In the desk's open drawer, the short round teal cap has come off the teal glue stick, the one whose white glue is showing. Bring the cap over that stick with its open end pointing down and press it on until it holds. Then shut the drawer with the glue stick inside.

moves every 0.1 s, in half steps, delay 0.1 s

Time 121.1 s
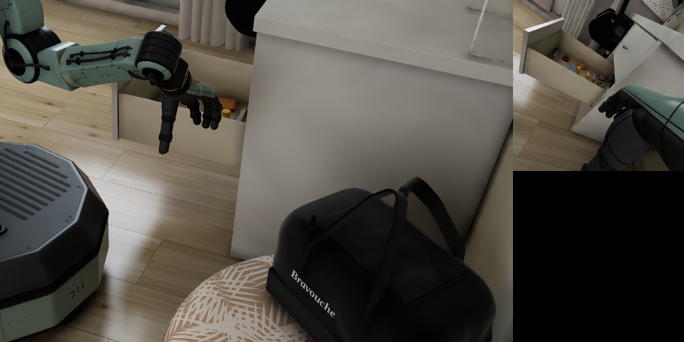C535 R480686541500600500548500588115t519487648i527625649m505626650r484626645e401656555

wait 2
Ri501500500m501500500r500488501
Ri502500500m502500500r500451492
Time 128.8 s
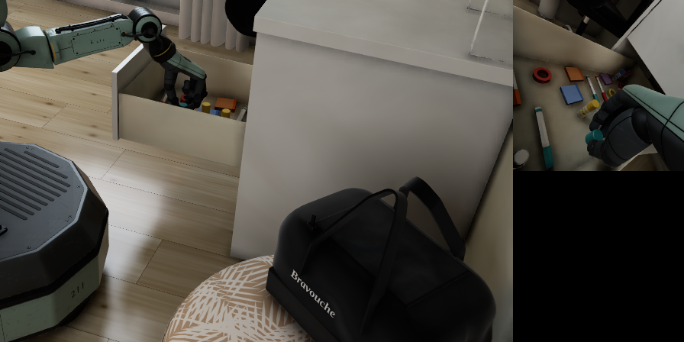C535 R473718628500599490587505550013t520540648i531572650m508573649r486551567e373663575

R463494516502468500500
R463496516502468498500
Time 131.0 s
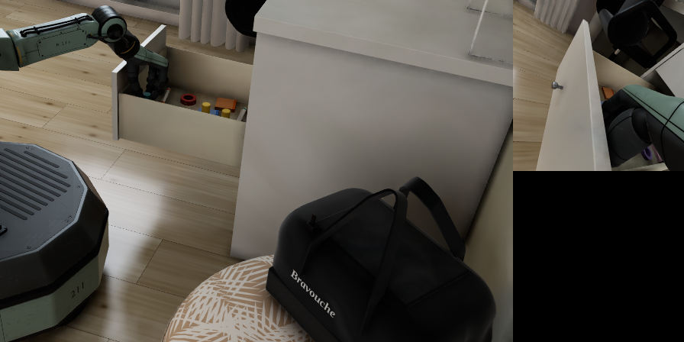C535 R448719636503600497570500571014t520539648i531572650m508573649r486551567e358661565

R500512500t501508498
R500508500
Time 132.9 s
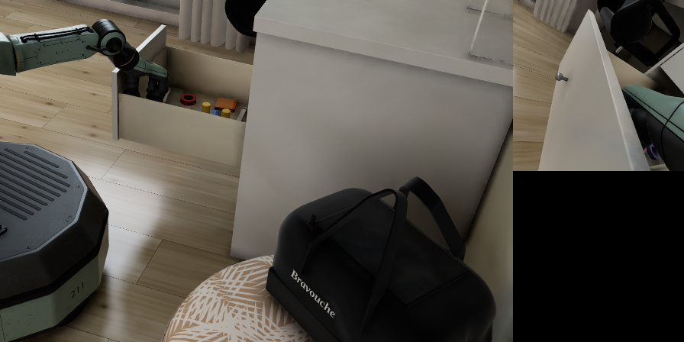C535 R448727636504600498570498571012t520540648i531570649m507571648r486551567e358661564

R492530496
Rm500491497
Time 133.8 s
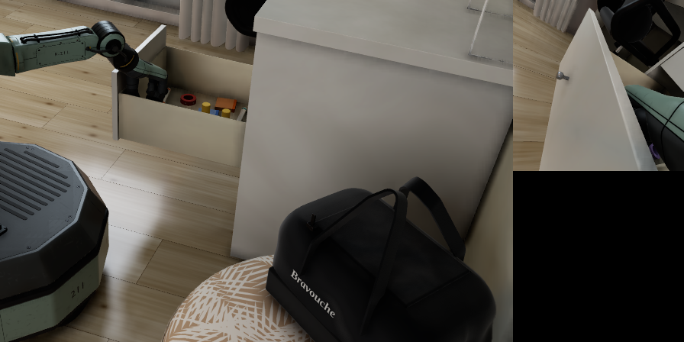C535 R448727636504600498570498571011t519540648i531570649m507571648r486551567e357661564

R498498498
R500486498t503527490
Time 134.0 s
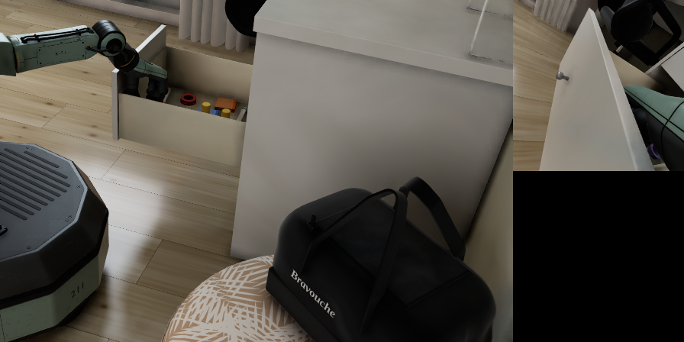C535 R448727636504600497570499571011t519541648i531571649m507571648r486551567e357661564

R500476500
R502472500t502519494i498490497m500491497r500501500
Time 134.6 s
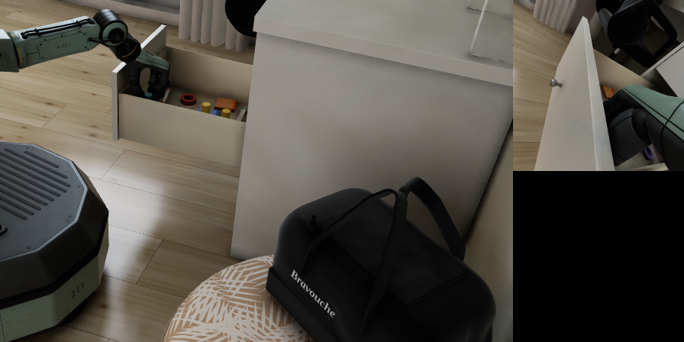C535 R449720636503600497570500571012t520540648i531572649m507572649r486552567e358661565

R528500493t501516495i498491497m500493497
R524500495t501517495
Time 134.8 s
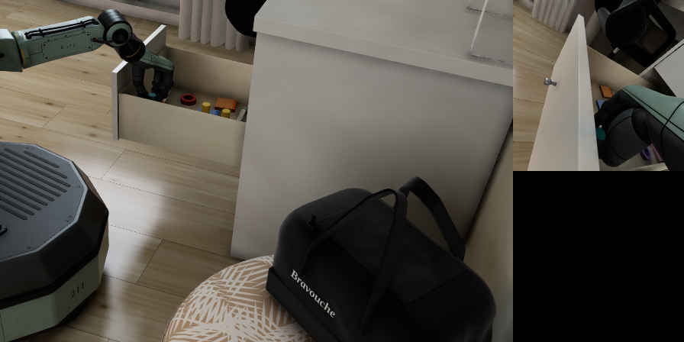C535 R452720635503600497570500571012t520540648i531571649m507572649r486552567e359662566

R516500495
R508500496
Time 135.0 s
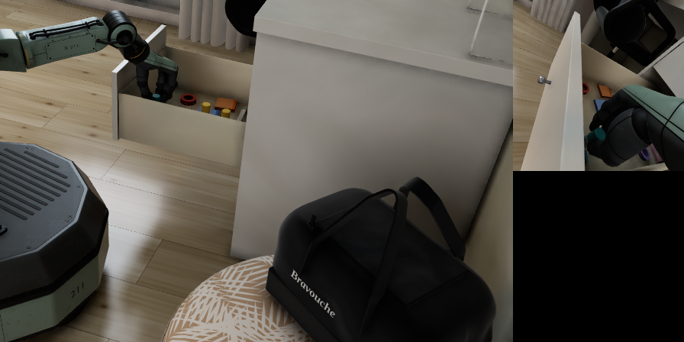C535 R455720634503600497570500571012t520540648i531571649m507572649r486552567e361662568

hold
R500500500500500498500
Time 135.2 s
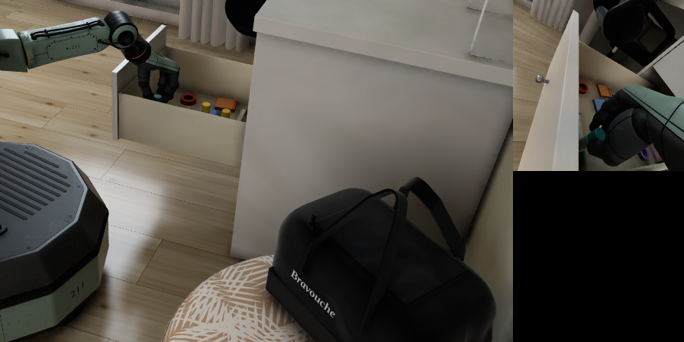C535 R455720634503600497570500571012t520540648i531571649m507572649r486552567e361662568

hold
hold
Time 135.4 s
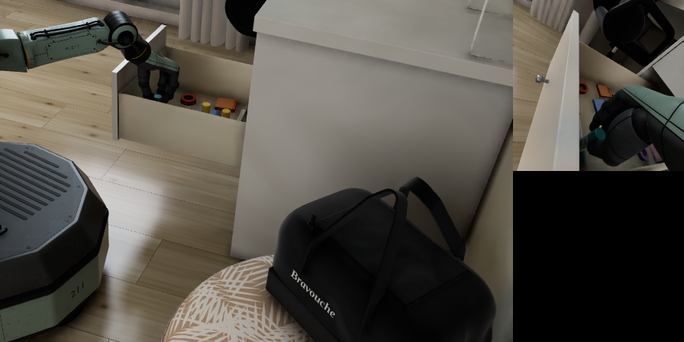C535 R455720634504600497570499571012t520540648i531571649m507572649r486552567e361662568

R498504502
R494510502
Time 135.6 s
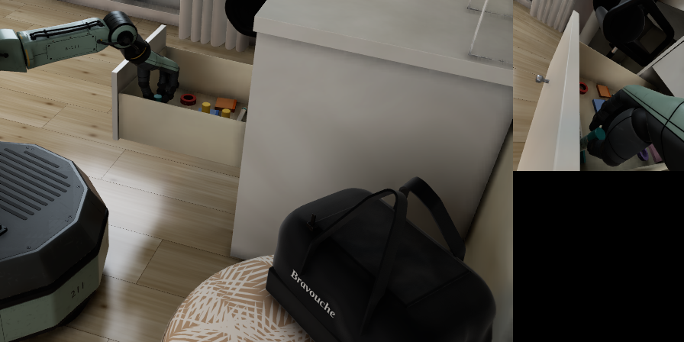C535 R455720634504600497570499571012t520540648i531571649m507572649r486552567e361662568

R490518501
R488522503
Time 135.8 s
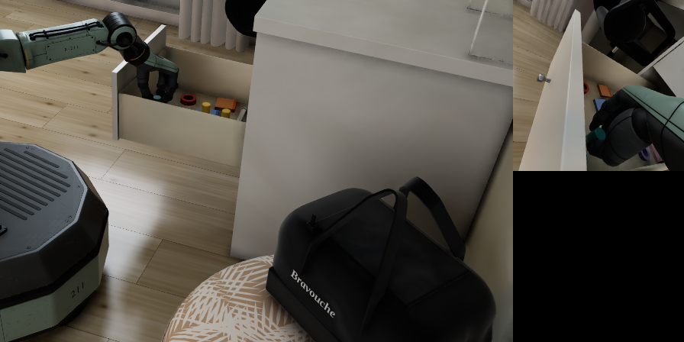C535 R455722634504600497570499571012t520540648i531571649m507572649r486552567e361662568

R488522503
R490520501t501516495
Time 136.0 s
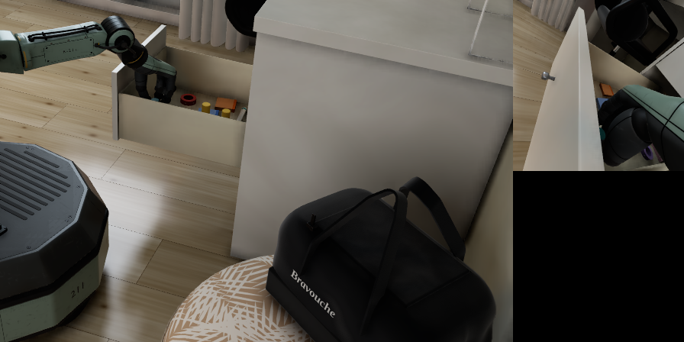C535 R454724635504600497570499571012t520540648i531571649m507572649r486552567e360662567

R494514502
R498508500
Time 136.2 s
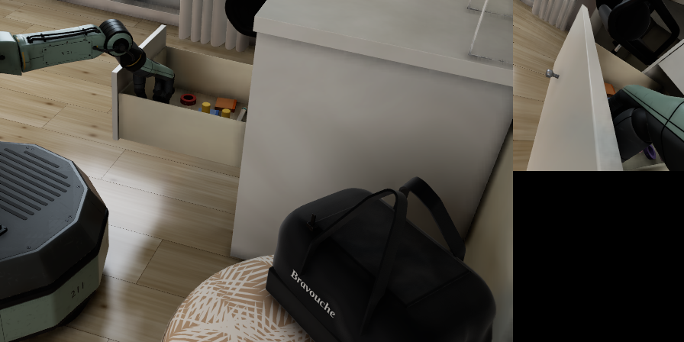C535 R452726635504600497570500571012t520540648i531571649m507572649r486552567e360662567

R500504500
hold
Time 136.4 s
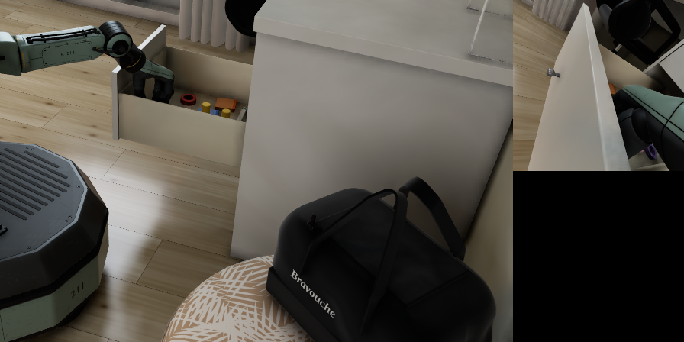C535 R452727635504600497570499571012t520540648i531571649m507572649r486552567e359662567

hold
Rt500508498i499496499m500496499
Rt500501500i500499500m500499500
Rt500499500i500501500m500501500
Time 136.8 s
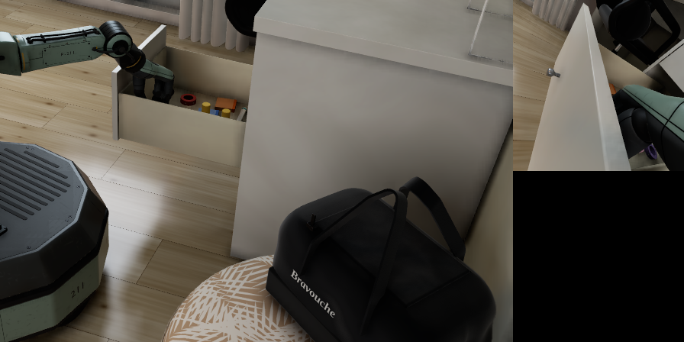C535 R452727635504600497570499571013t520540648i531572650m507572649r486552567e359662567

hold
Rt500500499i500501500m500501500
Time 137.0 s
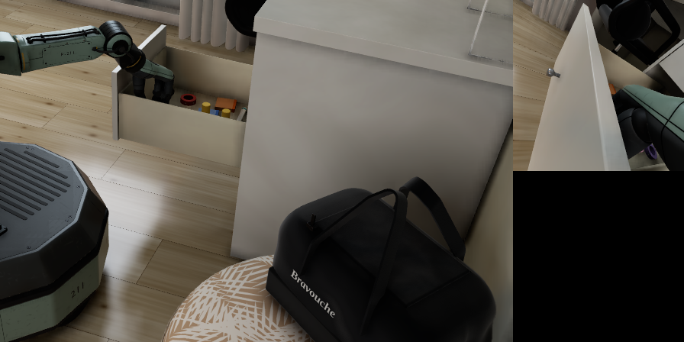C535 R452727635504600497570499571015t520538649i531572650m507572649r486552567e359662567

Rt500499500i500501500m500502500
Rt500495500i500506500m500506500r500500501
Rt500490500i500511499m501511500r500498505
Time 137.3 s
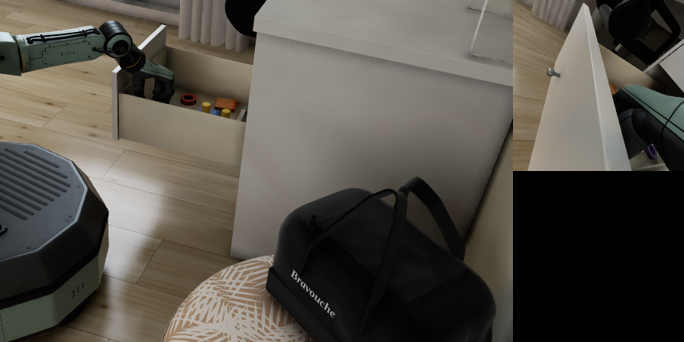C535 R452727635504600497570499571017t520538648i531574650m507574649r486552567e359662567

Rt500492500i500509500m501509501r500496508
Rm501504501r500497508
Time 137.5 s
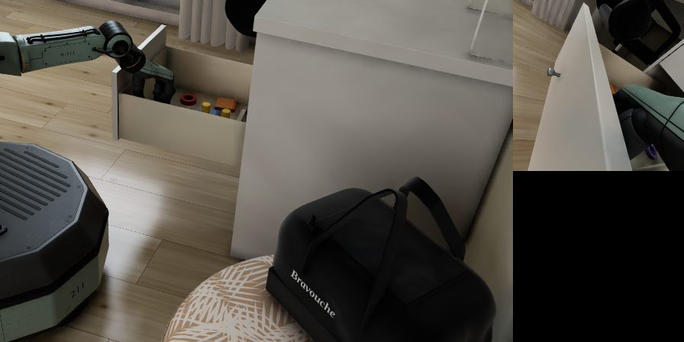C535 R452727635504600497570499571027t520533648i531579649m507579649r487552569e359662567

Ri500501501r500499506
Rr500500504
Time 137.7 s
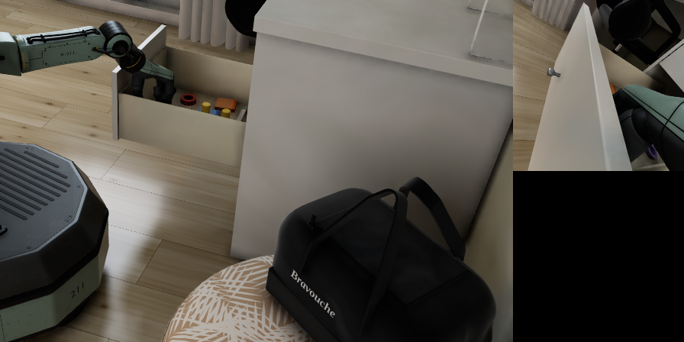C535 R452727635504600497570499571036t520529648i531584650m508584650r487549575e359662567

R500496500r500500503
R500492500
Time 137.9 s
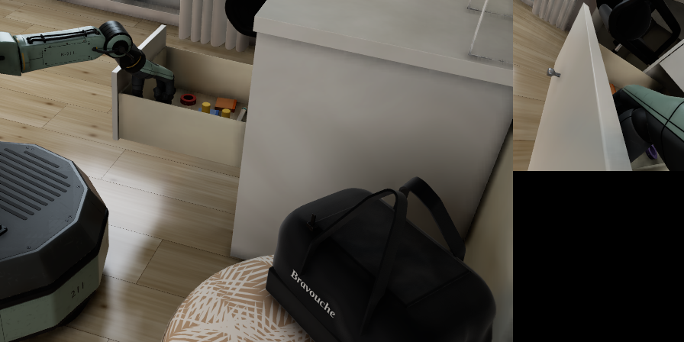C535 R452727635504600497570499571036t519528648i531584650m508583650r487549578e360662567

R500480500
R500468500500502500500
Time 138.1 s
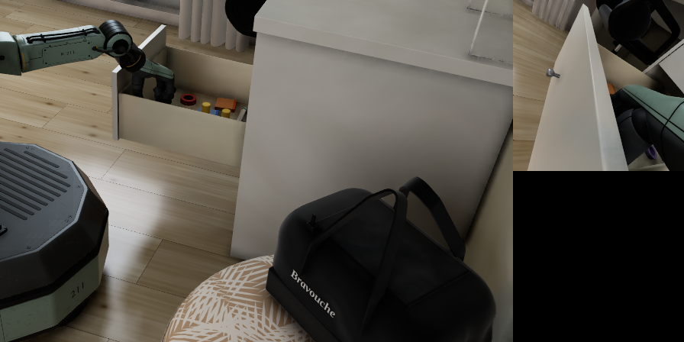C535 R452726635504600497570499571036t519528648i531584650m508583650r487548579e359662567

R502452502500506500500
R502434506500510500500
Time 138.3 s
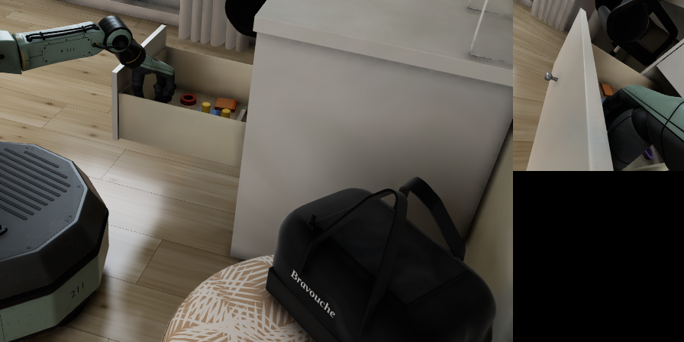C535 R452723635504600497571499571036t519528648i531584650m508583650r487548580e359662566

R502418508500514500500
R503408510498520502500
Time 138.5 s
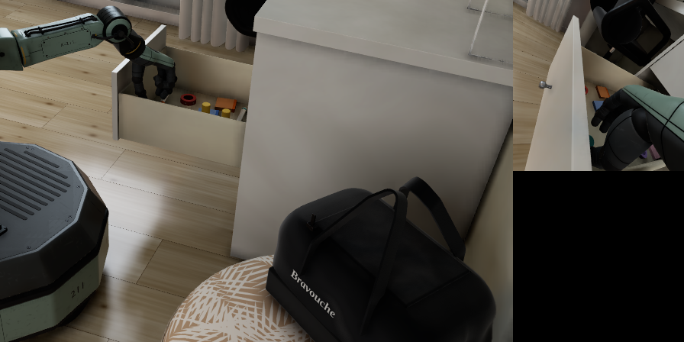C535 R452716636504600497573499568036t519528648i531584650m508583650r487548580e359662566

R499406512500524502500
R489412513500528500500
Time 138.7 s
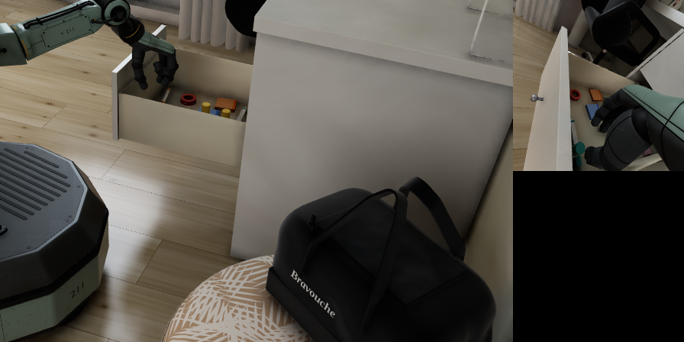C535 R453706637504600497578499563036t519528648i531584650m508583650r487548580e361662567

R473428517500530500500
R453448520500530502500
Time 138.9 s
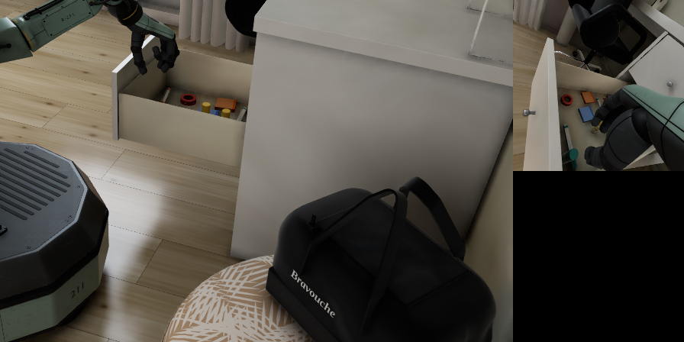C535 R452696638503600497584499554036t519528648i531584650m508583650r487548580e363662567

R437472521502530502500
R427492522502528502500
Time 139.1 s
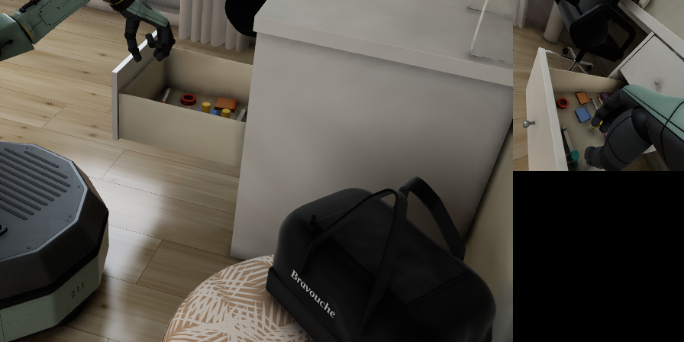C535 R448691639503600497588499547036t519528648i531584650m508583650r487548580e364662567

R421502522502526502500
R421504522502526502500
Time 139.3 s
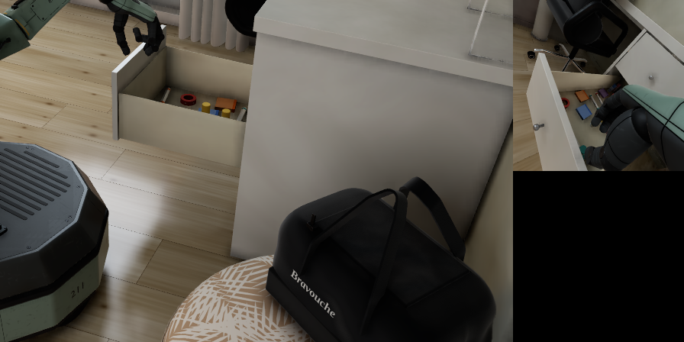C535 R439688642502600497594499534036t519528648i531584650m508583650r487548580e364662564

R421506520502526502500
R423510520502526504500
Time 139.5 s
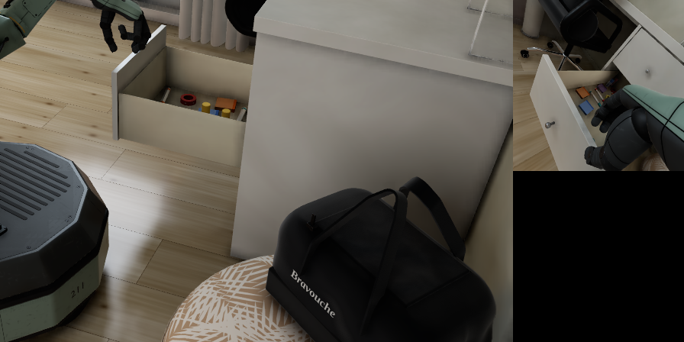C535 R432689644502600498596499526036t519528648i531584650m508583650r487548580e365662562

R425522520502526504500
R437538517502522504500
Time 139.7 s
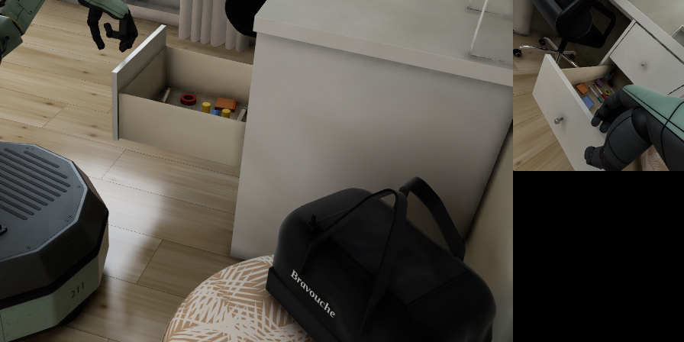C535 R424689646502600499599498516036t519528648i531584650m508583650r487548580e367662562

R457558512500514502500
R478572507500508502500
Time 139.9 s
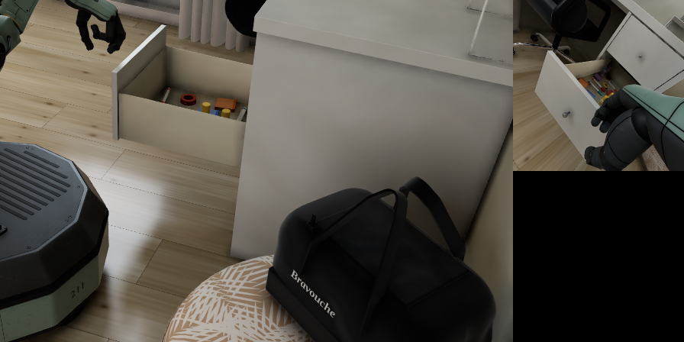C535 R414693649501600500600499505036t519528648i531584650m508583650r487548580e369662562

R496574502
R504564498
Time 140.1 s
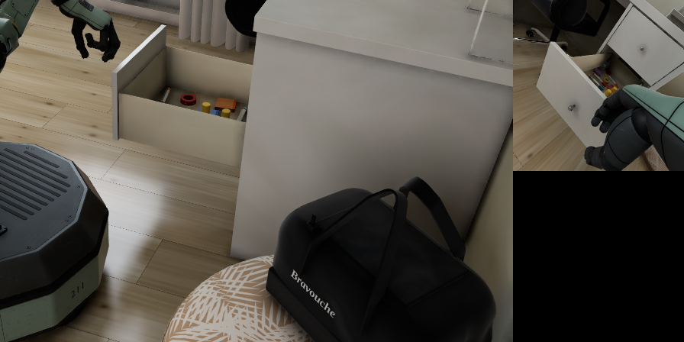C535 R412699649501600500600499502036t519528648i531584650m508583650r487548580e369662562

R504544496
R502524498
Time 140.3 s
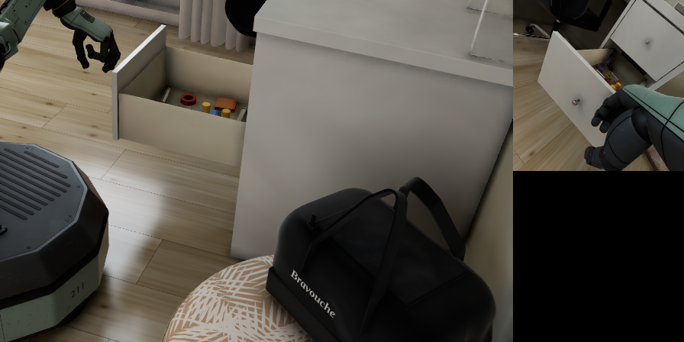C535 R412708650500600500600500501036t519528648i531584650m508583650r487548580e369662561

R502510500
hold
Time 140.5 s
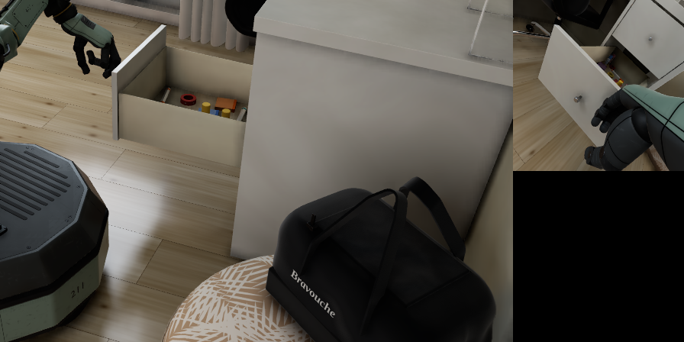C535 R412711649500600500600500501036t519528648i531584650m508583650r487548580e369662560

R500500500
hold
